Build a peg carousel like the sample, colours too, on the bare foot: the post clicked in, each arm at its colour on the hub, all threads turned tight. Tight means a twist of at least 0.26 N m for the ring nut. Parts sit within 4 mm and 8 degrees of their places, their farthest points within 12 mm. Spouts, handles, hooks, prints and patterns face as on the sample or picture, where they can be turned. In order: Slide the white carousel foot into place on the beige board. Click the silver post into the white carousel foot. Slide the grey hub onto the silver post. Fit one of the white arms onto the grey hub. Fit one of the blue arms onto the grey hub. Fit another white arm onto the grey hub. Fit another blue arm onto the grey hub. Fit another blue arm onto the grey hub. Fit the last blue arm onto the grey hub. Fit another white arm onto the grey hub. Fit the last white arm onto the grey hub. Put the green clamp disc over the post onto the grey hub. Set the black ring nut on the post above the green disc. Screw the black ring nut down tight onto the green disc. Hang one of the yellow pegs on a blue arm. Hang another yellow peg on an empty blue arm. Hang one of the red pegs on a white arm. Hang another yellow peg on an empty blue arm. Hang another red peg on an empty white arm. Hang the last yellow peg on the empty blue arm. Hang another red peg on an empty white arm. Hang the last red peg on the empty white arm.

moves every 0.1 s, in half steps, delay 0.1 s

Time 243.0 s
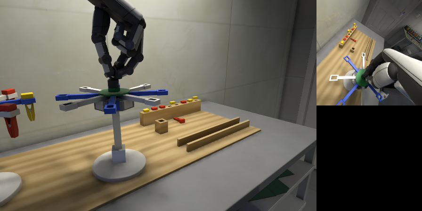C517 R469511375483598493588519543000t514555675i531568675m512580677r486561579l469560572e544440312

hold
hold
R502520499496478501500
R500518500496452501500t508530489i499494497m496484494
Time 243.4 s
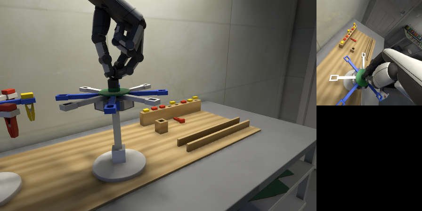C517 R469511375483598491585519549000t515555676i531568675m512580677r486561579l469560572e545439311

R500514500497440503500t502510497i500498499m498495499
R500508500497442503500t499500500i500499500m501501501
R501502496497458503500t498499500i499499499m502503501
R501496496499478502500t498499499i499499498m502505500
